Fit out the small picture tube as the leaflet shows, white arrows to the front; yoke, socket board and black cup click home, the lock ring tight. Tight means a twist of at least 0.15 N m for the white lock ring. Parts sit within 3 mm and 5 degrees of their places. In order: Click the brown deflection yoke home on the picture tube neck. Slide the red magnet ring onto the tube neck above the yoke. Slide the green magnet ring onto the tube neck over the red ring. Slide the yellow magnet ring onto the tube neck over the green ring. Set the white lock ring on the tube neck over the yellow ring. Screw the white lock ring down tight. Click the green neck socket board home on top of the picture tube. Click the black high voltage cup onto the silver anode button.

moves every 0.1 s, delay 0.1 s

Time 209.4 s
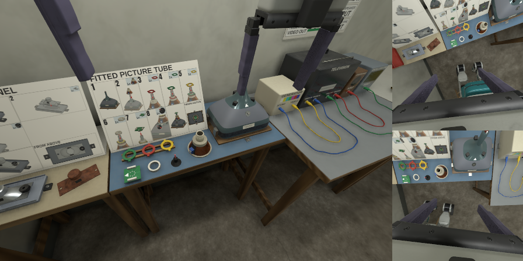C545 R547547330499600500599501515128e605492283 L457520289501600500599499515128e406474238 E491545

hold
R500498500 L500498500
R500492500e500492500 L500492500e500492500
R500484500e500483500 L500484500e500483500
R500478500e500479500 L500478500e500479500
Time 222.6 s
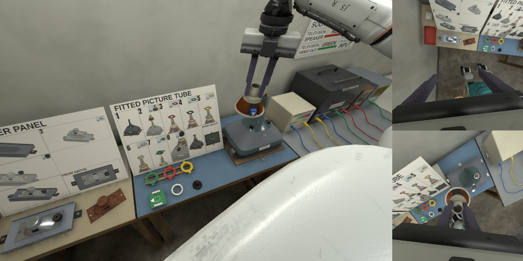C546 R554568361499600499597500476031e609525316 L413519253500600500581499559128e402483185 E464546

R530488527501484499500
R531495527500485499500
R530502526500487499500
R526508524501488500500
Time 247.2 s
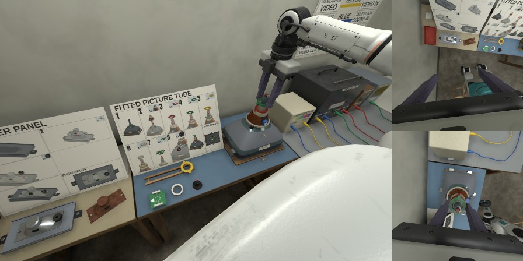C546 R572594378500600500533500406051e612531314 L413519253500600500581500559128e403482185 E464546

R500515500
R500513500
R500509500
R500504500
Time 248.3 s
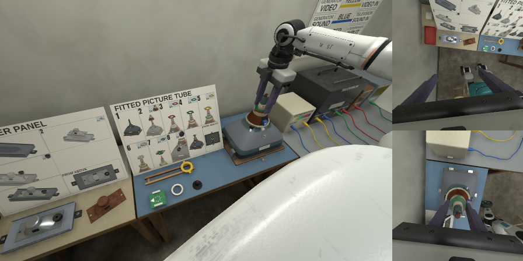C546 R572600378500600500533500406057e612532314 L413519253500600500581499559128e403482185 E464546

hold
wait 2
R500483500500502500500
R500466500500505500500
R499457499500511500500
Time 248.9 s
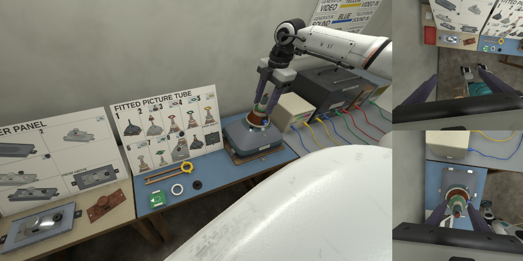C546 R572597377500600500532500405064e612532314 L413519253500600500581500559128e403482184 E464546

R495455498500516500500e494488504
R483466492500518500500e493488506
R470482485500518500500e493492506
R462501481499518500500e493493505
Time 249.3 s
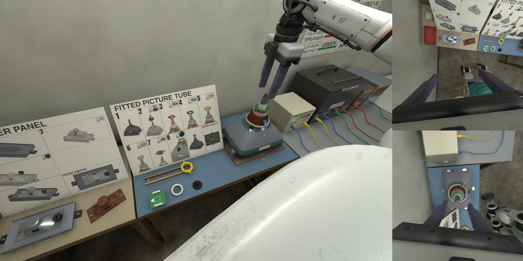C546 R568579376500600501511501401064e610528315 L413519253500600500581500558128e403482185 E464546

R458514479499518500500e492497507
R459523480500518500500e492500507
R461530480500517501500e490498508
R462532481500517501500
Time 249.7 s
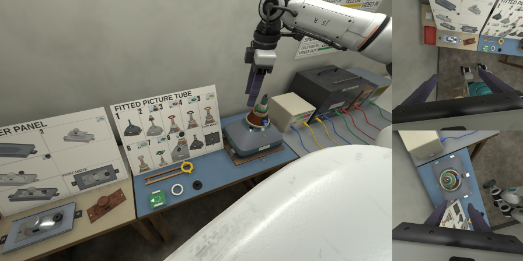C546 R548586366501600500480501402064e605526319 L413519253500600500581500558128e403482185 E464546

R462533481500518501500
R462533481500518501500
R463532481500518501500
R462532482500518501500
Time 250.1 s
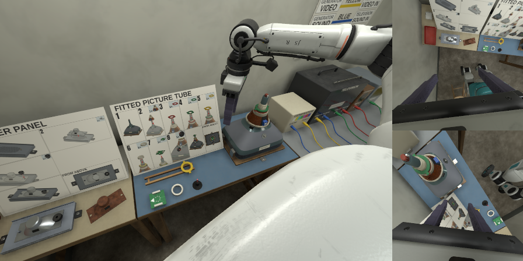C546 R534598358501600500457501410064e599526324 L413519253500600500581500559128e403482185 E464546

R462532481500517501500
R462532481500517501500e468501515
R462531481500518501500e466502514
R462531482500518501500e463506513
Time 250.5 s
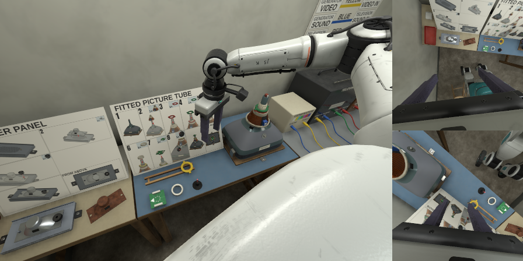C546 R515614349501600500432501427064e582527332 L413519253500600500581500559128e403482185 E464546

R463533482500517501500e463509511
R466536483501516501500
R471538486501514501500
R482540491500509501500
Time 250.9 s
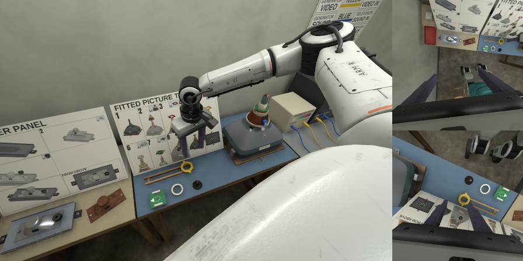C546 R499630341501600500415501447064e565532337 L413519253500600500581500559128e403482185 E464546

R492539497
R498528499500501501500
R500516500
R501507501
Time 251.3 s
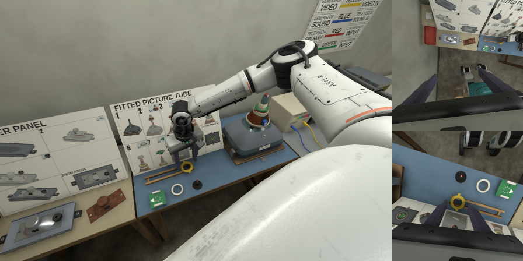C546 R495643339501600499412500452064e560538337 L413519253500600500581500558128e403482185 E464546

hold
R500500500
hold
hold
hold
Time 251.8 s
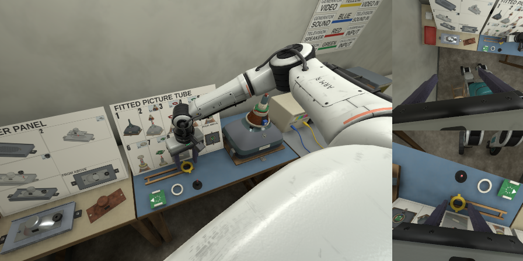C546 R495645339500600500412500452064e560539337 L413519253500600500581500559128e403482185 E464546

R500506500
R499512500500501500500
R500512500
R500508501
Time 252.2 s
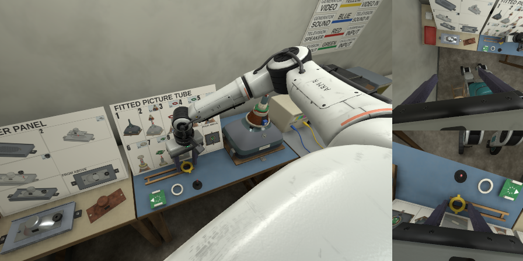C546 R495649339500600500412500453064e559542337 L413519253500600500581500559128e403482185 E464546

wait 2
R500500500
hold
R500500500500500500460
R500500500500500500460
R500500500500500500460
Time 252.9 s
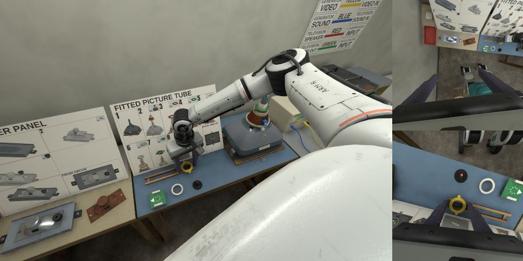C546 R495650339500600500412500453064e558542337 L413519253500600500581500559128e403482185 E464546

hold
R500500500500500500460
R500500500500500500490
R500497500500500500490
R500484500500498500490e502487501
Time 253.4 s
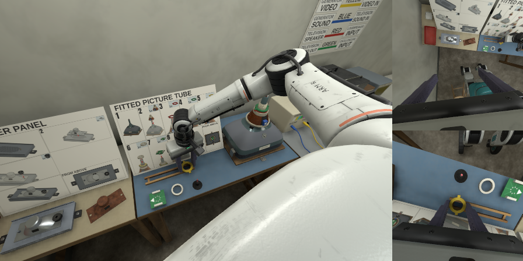C546 R495650339500600500412500453051e558542337 L413519253500600500581500559128e403482185 E464546

R501469501500495500500
R505459503500489500500
R512456505500484500500
R521458510500482499500
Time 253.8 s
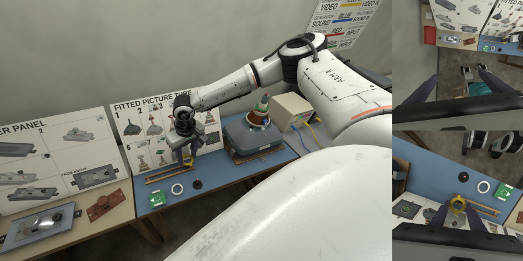C546 R497635340499600500418500442051e563534337 L413519253500600500581499558128e403482185 E464546

R529463514499482499500
R534466517499482499500
R536466518500482499500
R536466518500481499500
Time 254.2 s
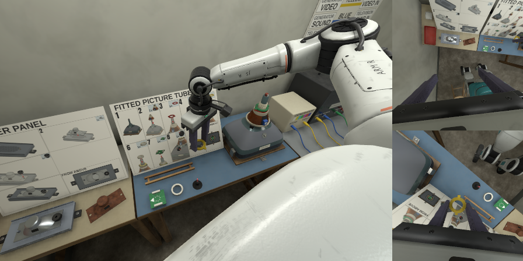C546 R510618347500600500438500422051e578528334 L413519253500600500581499558128e403482185 E464546

R536467518500481499500e532492486
R536467518500482499500e530493485
R536466518500482499500
R536466518500482499500
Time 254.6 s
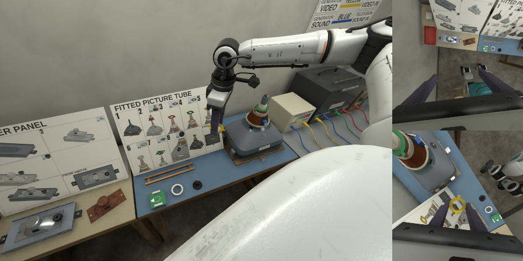C546 R528601356499600500466500406051e597525325 L413519253500600500581499559128e403482185 E464546

R536466518500482499500
R536467518500482499500
R536467519500482499500
R537468519500481498500
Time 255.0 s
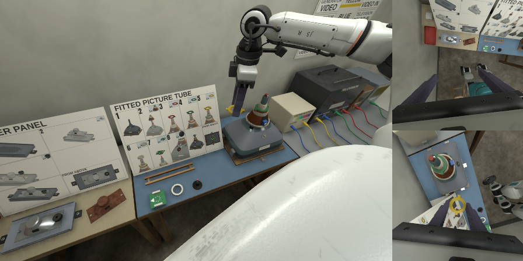C546 R544586364499600500494500400051e605526320 L413519253500600500581499559128e403482185 E464546

R537472519500482498500
R537480519500483499500
R538488519500484499500
R537497519500485499500
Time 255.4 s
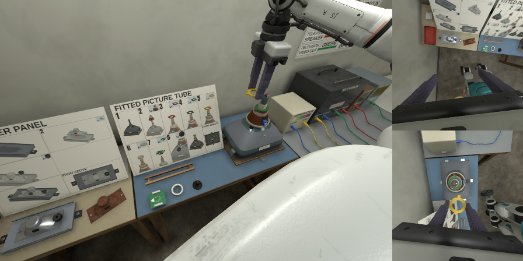C546 R559577371499600500518500402051e608527317 L413519253500600500581499559128e403482185 E464546

R533505517500487499500
R522516511500491499500
R510525506501495499500
R503527503
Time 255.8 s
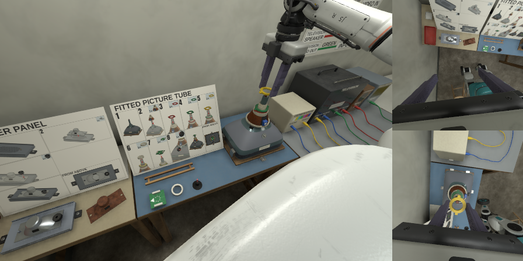C546 R571581377500600499534499406051e610529316 L413519253500600500581499559128e402482185 E464546

R500524500
R500515500
R500506500
hold
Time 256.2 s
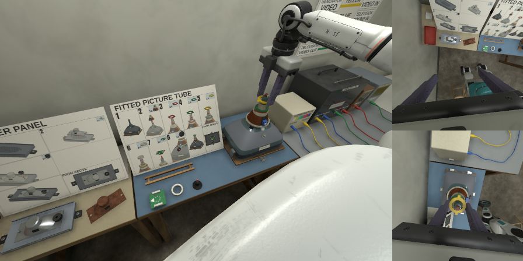C546 R572590377501600500535500406051e612531315 L413519253500600500581500559128e403482185 E464546

hold
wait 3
R500505500500501500500
R500511500
R500514500500501500500
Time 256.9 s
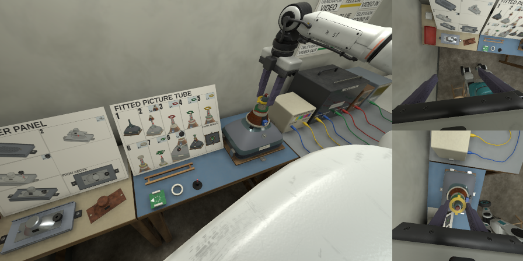C546 R572591377500600500534500406051e612531314 L413519253500600500581500559128e403482185 E464546

R500515500
R500514500
R500511500500500501500
R500506500
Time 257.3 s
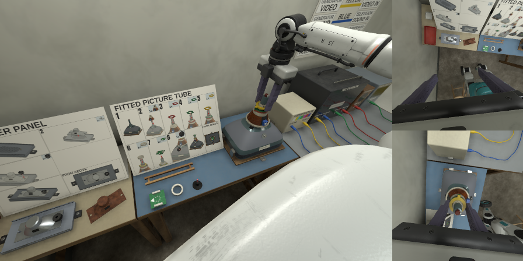C546 R572597377501600500533500406051e612532314 L413519253500600500581500559128e403482185 E464546

hold
hold
R500501500500500500513
hold
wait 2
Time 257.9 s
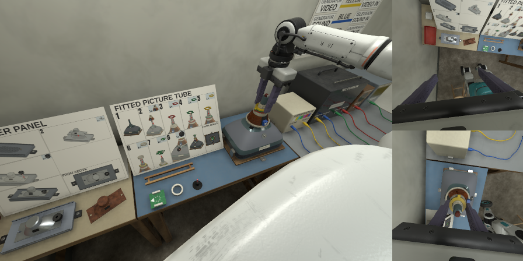C546 R572599377500600500533500406051e612532314 L413519253500600500581500559128e403482185 E464546

hold
hold
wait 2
R500484500500500500496
R500466500e497491500
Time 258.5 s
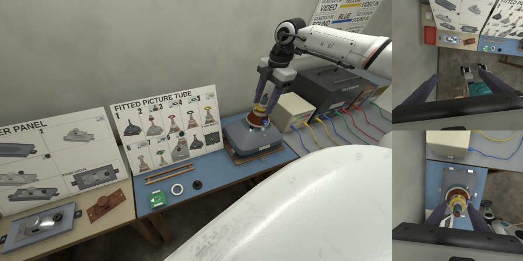C546 R572598377500600500533500406064e612532314 L413519253500600500581500559128e403482185 E464546

R497455499
R493454495
R480470484
R465489474
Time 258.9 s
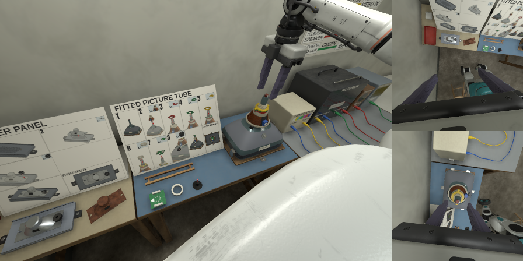C546 R567579374499600501533501406060e611528315 L413519253500600500581500559128e402482185 E464546

R460506471
R461517471
R462524471
R462527472
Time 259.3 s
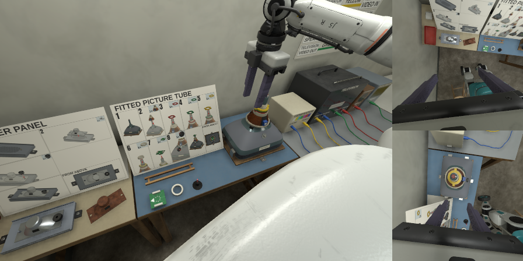C546 R550585361501600501533500406060e609528317 L413519253500600500581500559128e403482185 E464546

R463528473e490496508
R463528473e487494510
R462528472
R463528472
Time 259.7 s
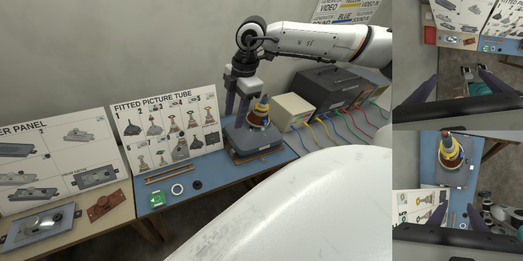C546 R535595351501600500533500406060e605526320 L413519253500600500581500559128e403482185 E464546

R463528473
R463528473
R463528472e467497517
R463527472e464497516
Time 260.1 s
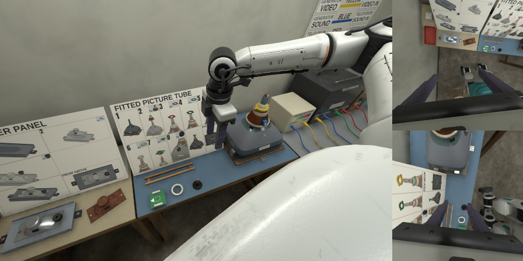C546 R517609337501600500533500406060e589525329 L413519253500600500581500558128e403482185 E464546

R462527473
R463527473
R463527473
R463528473
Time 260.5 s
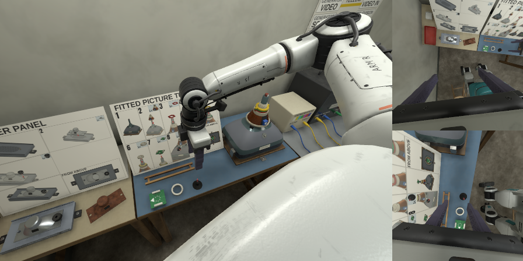C546 R502619326501600500533500406060e574525335 L413519253500600500581500558128e403482185 E464546

R466531475
R470535479
R481539487e470519500
R492539494
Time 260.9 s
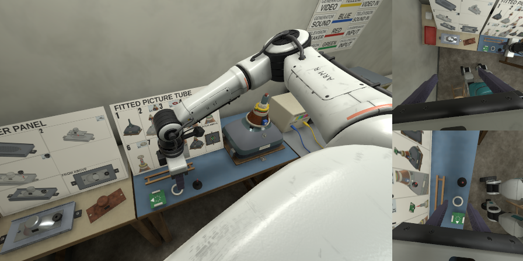C546 R488634315501600500533500406060e554533337 L413519253500600500581500559128e403482185 E464546

R497529499
R500517500
R500507500
R500502500500500501500
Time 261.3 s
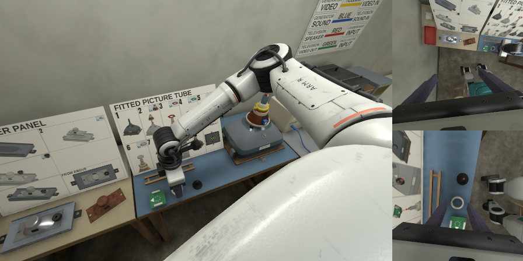C546 R487645314501600500533500406060e548540336 L413519253500600500581500558128e403482185 E464546

hold
hold
hold
R500509501
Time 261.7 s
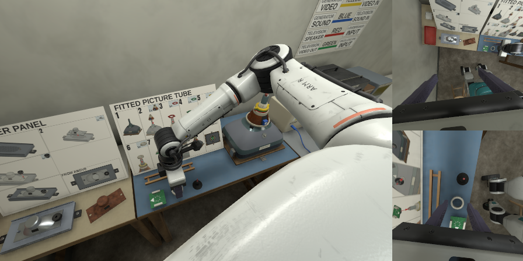C546 R487645315500600500533500406060e548540336 L413519253500600500581500558128e403482185 E464546

R501517501
R501515500
R500510500
hold
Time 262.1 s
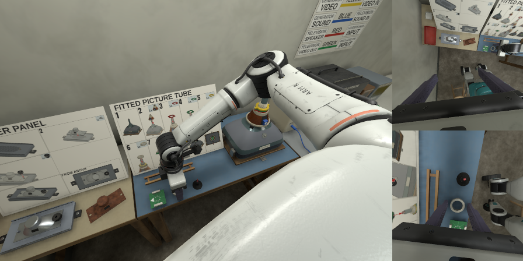C546 R487651315500600500533500406060e547544336 L413519253500600500581500559128e403482185 E464546

hold
R500500500
hold
R500500500500500500460
R500500500500500500460
R500500500500500500460
hold
R500500500500500500460
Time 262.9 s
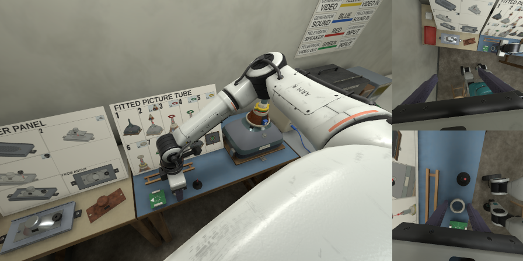C546 R487652315500600500533500406059e547544336 L413519253500600500581500559128e403482185 E464546

R500500500500500500490
R500497500500500500490
R500484500500498500490
R501469501500495500500
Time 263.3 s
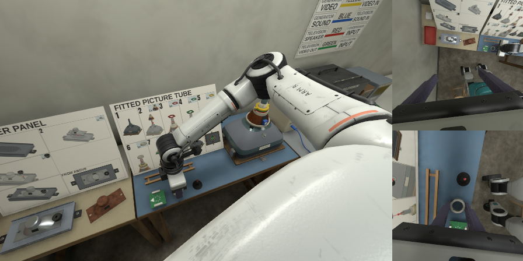C546 R487651315500600500533500406044e547544336 L413519253500600500581500559128e403482185 E464546

R506459504500489500500
R512456509500484499500e521470502 Le499500500
R521460516500482499500e530472500
R530466522499482499500
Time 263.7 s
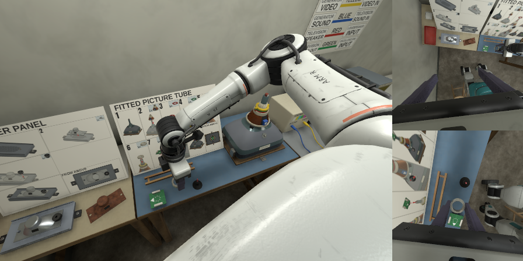C546 R490635317499600501548501412044e554533337 L413519253500600500581499559128e403482185 E464546

R535469525499483499500
R535470526500483499500
R535471526501483499500
R535471526500483499500
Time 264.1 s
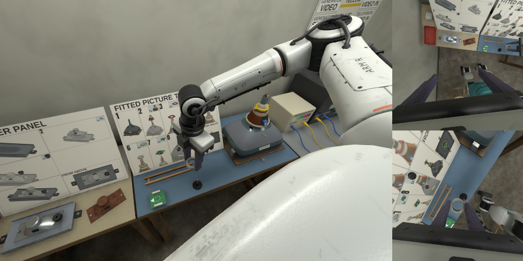C546 R506618329499600500572501431044e580525333 L413519253500600500581499559128e402482185 E464546

R535470527500482499500
R535470527500482499500e533496484 L500500500
R536471527500483498500e530498484
R536471527500483498500e527500484
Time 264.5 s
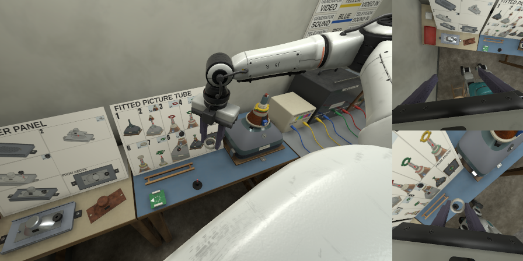C546 R522605341499600500588501453044e596525325 L413519253500600500581499558128e402483185 E464546

R535470527501483499500
R535470527500483499500
R536470527500482499500
R536471527500482499500
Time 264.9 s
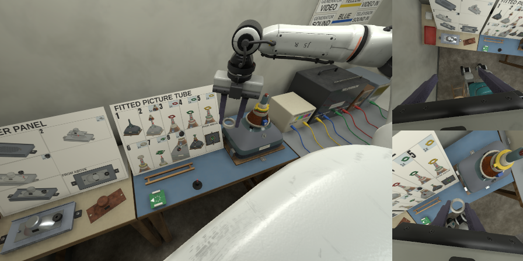C546 R536593351499600500597501475044e605526320 L413519253500600500581499559128e402483185 E464546

R536471528501483498500
R536472528501483498500
R535477527501483499500
R535484527500484499500
